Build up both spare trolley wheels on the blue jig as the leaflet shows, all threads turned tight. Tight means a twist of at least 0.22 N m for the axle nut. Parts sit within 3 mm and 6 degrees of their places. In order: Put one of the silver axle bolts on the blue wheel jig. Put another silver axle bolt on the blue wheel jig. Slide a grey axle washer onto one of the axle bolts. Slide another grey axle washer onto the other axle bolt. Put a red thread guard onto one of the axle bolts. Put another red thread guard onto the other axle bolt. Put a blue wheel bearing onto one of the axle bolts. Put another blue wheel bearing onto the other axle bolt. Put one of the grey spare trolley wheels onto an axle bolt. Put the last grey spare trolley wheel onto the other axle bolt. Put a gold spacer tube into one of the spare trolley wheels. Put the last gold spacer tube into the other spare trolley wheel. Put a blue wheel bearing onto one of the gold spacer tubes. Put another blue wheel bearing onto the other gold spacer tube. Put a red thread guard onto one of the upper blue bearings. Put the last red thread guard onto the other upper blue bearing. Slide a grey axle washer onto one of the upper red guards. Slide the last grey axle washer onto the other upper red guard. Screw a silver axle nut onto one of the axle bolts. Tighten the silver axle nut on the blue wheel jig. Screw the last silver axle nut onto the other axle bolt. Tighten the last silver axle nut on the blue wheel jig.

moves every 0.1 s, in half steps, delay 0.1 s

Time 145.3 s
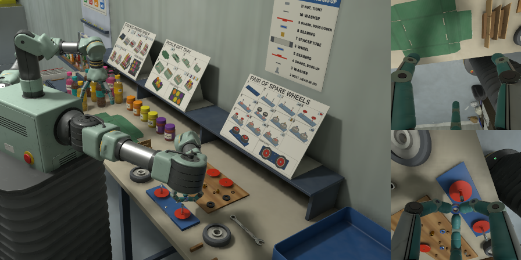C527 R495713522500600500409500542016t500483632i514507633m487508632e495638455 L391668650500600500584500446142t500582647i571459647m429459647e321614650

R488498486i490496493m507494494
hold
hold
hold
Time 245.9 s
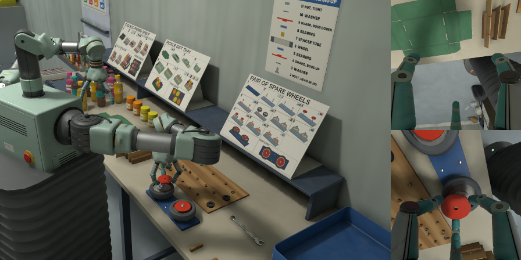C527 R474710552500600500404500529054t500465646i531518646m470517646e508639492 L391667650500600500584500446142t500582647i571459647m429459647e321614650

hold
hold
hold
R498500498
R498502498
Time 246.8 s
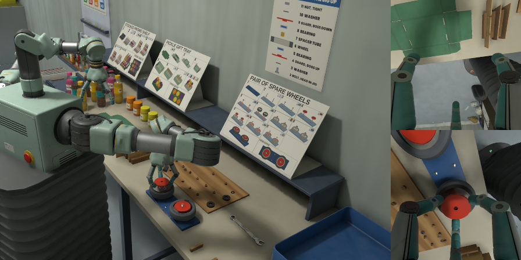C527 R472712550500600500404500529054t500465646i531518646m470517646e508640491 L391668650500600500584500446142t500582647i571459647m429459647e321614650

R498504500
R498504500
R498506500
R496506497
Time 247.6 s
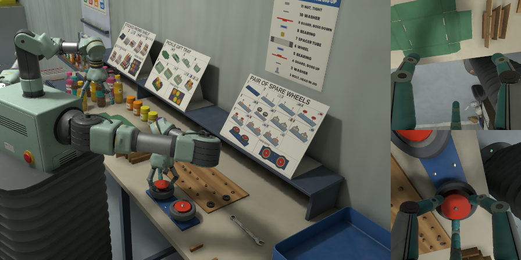C527 R472715550500600500404500529054t500465646i531518646m470517646e508642492 L391668650500600500584500446142t500582647i571459647m429459647e321614650

hold
Rt500504499i496497499m505498499
Rt500501500i499499500m502499500
Rt500499500i501500500m499500500
Rt500498500i502501500m498501500
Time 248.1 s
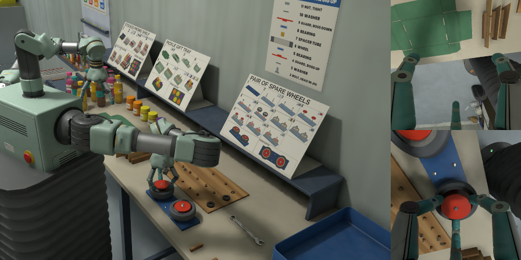C527 R472715550500600500404500529056t500464647i531518646m469518646e508642492 L391668650500600500584500446142t500582647i571459647m429459647e321614650

Rt500497500i503502500m497502500
Rt500496500m497502500
hold
Ri501501500m498501500
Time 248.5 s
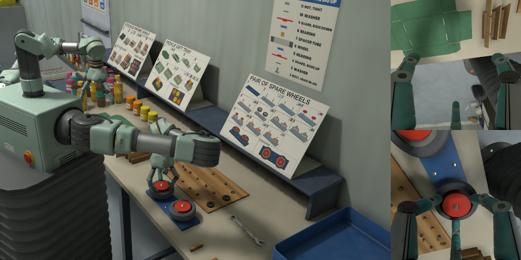C527 R472715550500600500404500529063t500460647i534520646m466520646e508642492 L391668650500600500584500446142t500582647i571459647m429459647e321614650

R498496498i501501500
R498484498
R496470497
R496460499
R496462497
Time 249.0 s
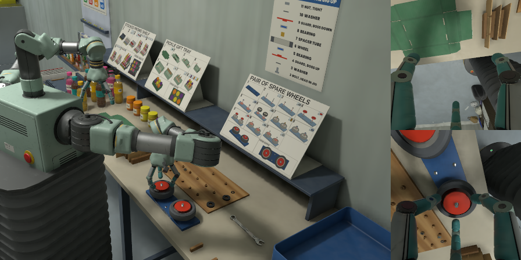C527 R472712550500600500404500529065t500460647i535520646m465520646e508641492 L391668650500600500584500446142t500582647i571459647m429459647e321614650

R498474500
R498486498
hold
hold
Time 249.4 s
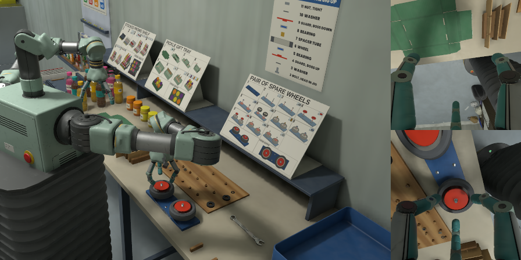C527 R472708550500600500404500529065t500460647i535521646m465520646e508639491 L391668650500600500584500446142t500582647i571459647m429459647e321614650

hold
Rt500497501i502501501m498501501
Rt500487503i511506503m489506503
Rt500476503i523513503m477514503
Rt500466500i530517500m470518500
Ri526515497m475515497
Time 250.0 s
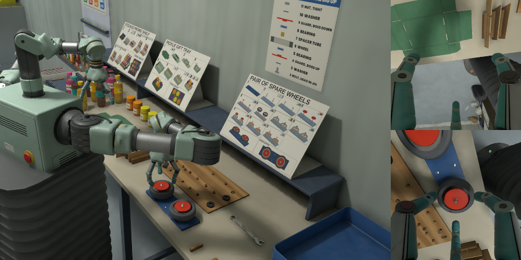C527 R472708550500600500404500529090t500447650i545526649m454526649e508639491 L391668650500600500584500446142t500582647i571459647m429459647e321614650

Rt500482497
hold
hold
Rt500500499
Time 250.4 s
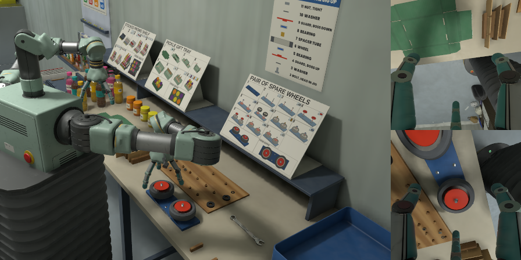C527 R472708550500600500404500529142t500418647i571541647m430541647e508639491 L391668650500600500584500446142t500582647i571459647m429459647e321614650

R499498508500496500500t500510500i493496500m507496500
R499498524500492500500t500512500i490494500m510494500
R499498538500488500500t500511500i490494500m510494500
R498496544500486500500t500508499i491495499m509494499
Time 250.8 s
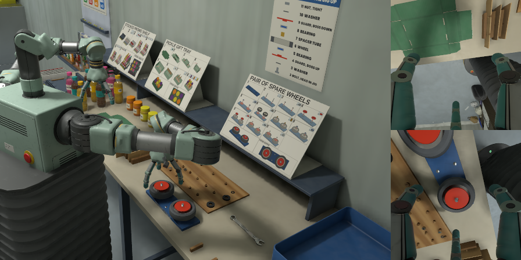C527 R472708552500600500404500527132t500426647i565537647m436537647e509639493 L391668650500600500584500446142t500582647i571459647m429459647e321614650

R500496544500486498500t500506500i491494500m509494500e503490551
R500496544500486498500t500505500i490494500m510494500
R500498544500486500500t500505500i490494500m511494500
R500498544500486500500t500507500i490494500m510494500
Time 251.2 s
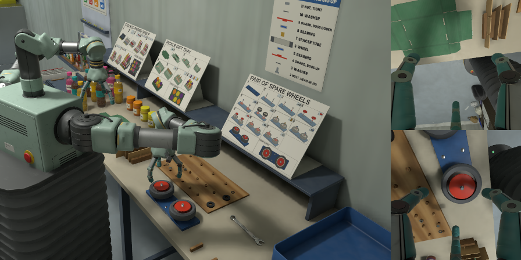C527 R472708560500600500402500519108t500435647i553530647m448530647e509638501 L391668650500600500584500446142t500582647i571459647m429459647e321614650

R500498544502486500500t500508500i490494500m510494500
R500496544502486500500t500509500i490494498m510494496
R500496544502486500500t500509500i490494494m510494493
R500496544500486500500t500509499i490494490m511494488
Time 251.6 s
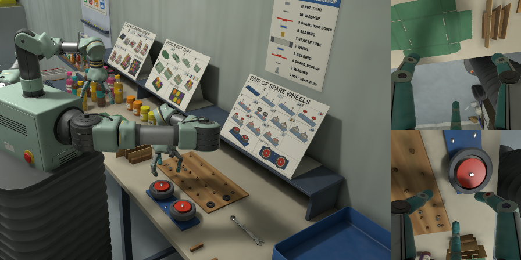C527 R473708568500600500400500510083t500444647i541523646m460523646e509637509 L391668650500600500584500446142t500582647i571459647m429459647e321614650

R498498544500486498500t500508499i489494488m511494489
R498498544500486500500t500511494i490494492m510495493
R500498542500486500500t500512490i490495495m509495497
R500496542500486500500t500513488i496498498m504498499
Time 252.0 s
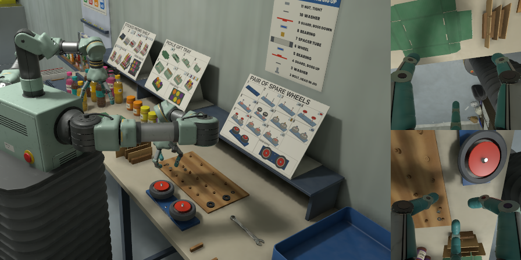C527 R473708577500600500400500501054t500456645i527515634m474515633e508637517 L391668650500600500584500446142t500582647i571459647m429459647e321614650

R500496542502486498500t500512492i496498500m503498500
R500498544502486500500t500509496i498499500
R500498544500486500500t500507498
R500498544500486500500t500503500
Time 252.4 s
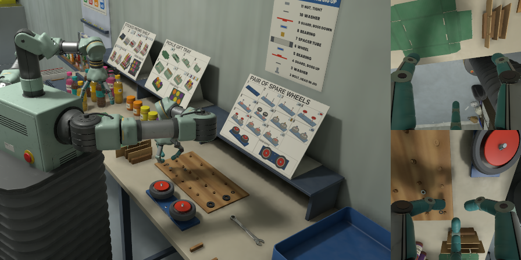C527 R474708585500600500400500492036t500472633i522513633m479512633e507637524 L391668650500600500584500446142t500582647i571459647m429459647e321614650

R500498542500486498500t500499500i491495495m509495495
R500500542502486500500t500502500i499499500m501500500
R500504542500486500500m499501501
R501510540500486500500i504502502m496502502
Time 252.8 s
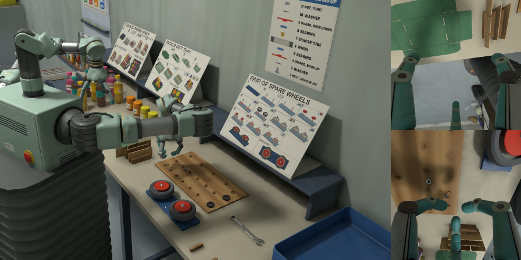C527 R474708593500600500401500483027t500474633i517510630m484510631e505636531 L391668650500600500584500446142t500582647i571459647m429459647e321614650

R499518538500486498500
R500524534502486498500
R500530530502486500500
R501532526500486500500
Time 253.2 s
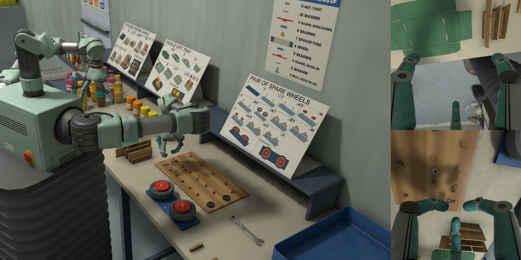C527 R474711601500600500403500474031t500477633i520512632m480512633e502638538 L391668650500600500584500446142t500582647i571459647m429459647e321614650

R501536522500486500500
R500536518500486500500
R500536516502486500500
R500530514502488500500
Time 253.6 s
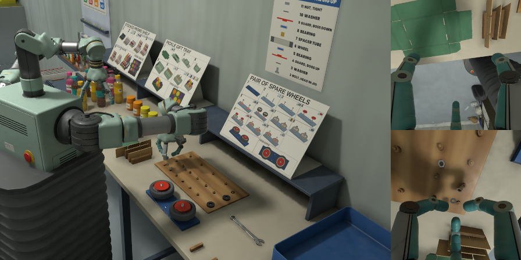C527 R474718605500600500406500466031t500477633i521512632m480512633e500642542 L391668650500600500584500446142t500582647i571459647m429459647e321614650

R498522512502492498500
R499510506
hold
R498498498500500500500
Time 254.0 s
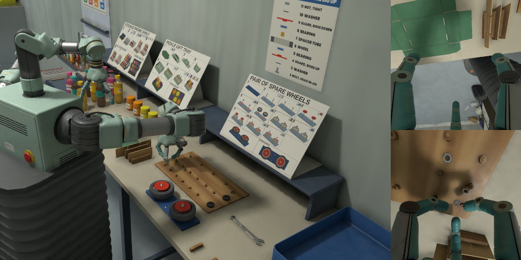C527 R475723608500600500408500460031t500477633i521512632m480512633e499644544 L391668650500600500584500446142t500582647i571459647m429459647e321614650

hold
hold
R500506498
R501514496
R501520496
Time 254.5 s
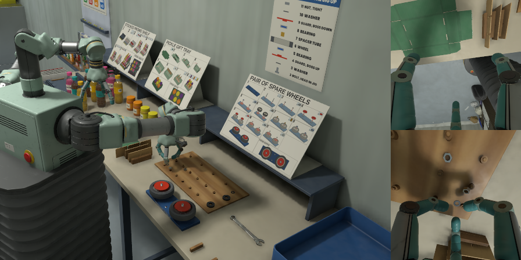C527 R475724608500600500408500461031t500477633i521512632m480512633e499645544 L391668650500600500584500446142t500582647i571459647m429459647e321614650

R498520498
R498520498
R498522498
R498516498
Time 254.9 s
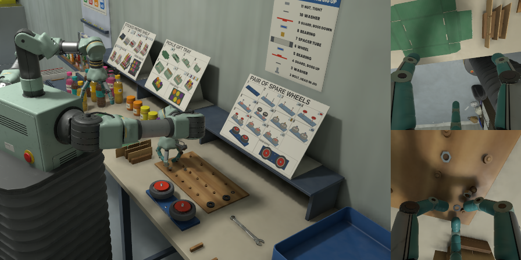C527 R475728608500600500408500460031t500477633i521512632m480512633e498647545 L391668650500600500584500446142t500582647i571459647m429459647e321614650

R500510498500500500500
hold
hold
hold
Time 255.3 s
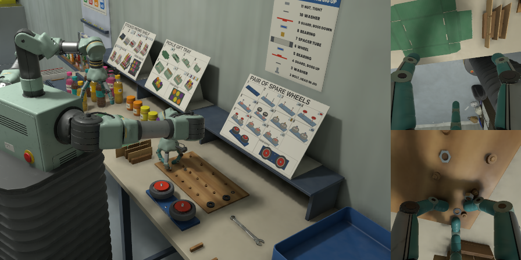C527 R475730608500600500408500460031t500477632i521512632m480511632e498649545 L391668650500600500584500446142t500582647i571459647m429459647e321614650

R498498498
hold
Rt500499500
R499498496
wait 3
Rt500504500i497498500m503498500
Rt500505500i496498500m504498500
R500500498t500505500i496498500m504498500
Rt500504500i496498500m504498500
